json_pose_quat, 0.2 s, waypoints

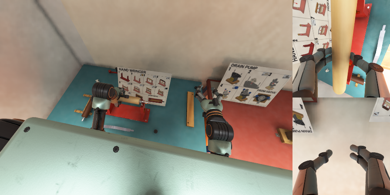R 482 -242 394, 98 2 -19, -3 100 -6, 44, tips 0 -31 146, 12 30 147, -12 30 146. L 411 236 260, 38 -1 -93, -93 1 -38, 38, tips 0 27 144, 12 -28 146, -12 -28 146. Base. Camera 117 13 859, 48 9 -87, 19 -98 0
{"right": {"position": [0.482, -0.242, 0.394], "rotation": [0.635, -0.032, 0.772, -0.013], "gripper": 0.044, "thumb": [0.000, -0.031, 0.146], "index": [0.012, 0.030, 0.147], "middle": [-0.012, 0.030, 0.146]}, "left": {"position": [0.411, 0.236, 0.260], "rotation": [0.132, -0.690, 0.697, -0.140], "gripper": 0.038, "thumb": [0.000, 0.027, 0.144], "index": [0.012, -0.028, 0.146], "middle": [-0.012, -0.028, 0.146]}, "base": [0.000, 0.000, 0.000]}

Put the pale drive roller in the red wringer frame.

{"right": {"rotation": [0.634, -0.031, 0.773, -0.015]}, "left": {"position": [0.411, 0.236, 0.253], "gripper": 0.024, "thumb": [0.000, -0.009, 0.126], "index": [0.012, 0.002, 0.135], "middle": [-0.012, 0.003, 0.135]}, "base": [0.000, -0.001, 0.000]}
